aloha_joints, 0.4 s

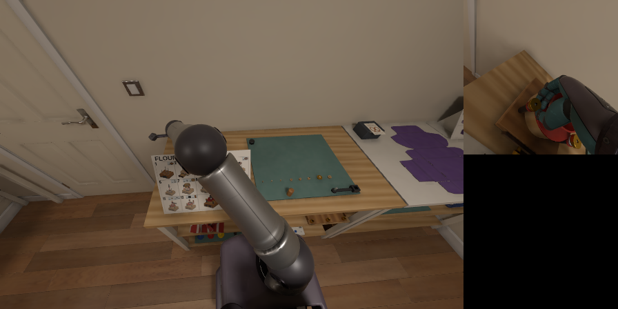R joints -49 46 -20 76 -7 27 35, 606 362 155, -1 0 -100, 99 17 -1, 8, tips 11 35 122, 22 64 125, 6 53 121, -10 43 56, -22 42 51. Torso joints 727. Base. Camera 20 148 759, 65 -5 -76, -8 -100 0
[-0.860, 0.801, -0.348, 1.331, -0.121, 0.473, 0.609, 0.08, 0.011, 0.035, 0.122, 0.022, 0.064, 0.125, 0.006, 0.053, 0.121, -0.010, 0.043, 0.056, -0.022, 0.042, 0.051, 0.727, 0.000, 0.000, 0.000]

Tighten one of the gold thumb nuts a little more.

[-0.861, 0.803, -0.349, 1.330, -0.122, 0.476, 0.611, 0.01, 0.028, 0.060, 0.111, 0.021, 0.043, 0.117, 0.005, 0.053, 0.121, -0.010, 0.043, 0.056, -0.021, 0.041, 0.051, 0.727, 0.000, 0.000, 0.001]
